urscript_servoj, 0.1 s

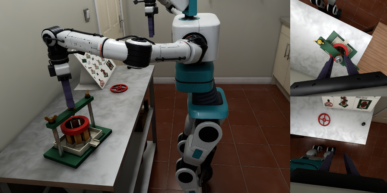R joints 123 64 -80 123 126 -113 68, 295 -265 303, 0 0 -100, 0 -100 0, 44. L joints 112 55 -103 66 100 -100 -136, 527 447 212, 0 0 -100, -54 84 0, 44. Torso joints 383. Base. Camera 75 1197 641, 17 -87 -46, -98 -16 -7
servoj([2.1426, 1.1152, -1.4015, 2.1473, 2.1954, -1.9722, 1.1836]) # right
rq_move(168) # right
servoj([1.9566, 0.9528, -1.7980, 1.1515, 1.7366, -1.7403, -2.3810]) # left
rq_move(167) # left
set_torso([0.383])
set_base([0.000, 0.000, 0.0000])

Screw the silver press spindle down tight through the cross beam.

servoj([2.1419, 1.1156, -1.4018, 2.1482, 2.1946, -1.9714, 1.1836]) # right
servoj([1.9605, 0.9540, -1.8071, 1.1539, 1.7398, -1.7361, -1.9101]) # left
set_base([0.000, 0.000, 0.0002])
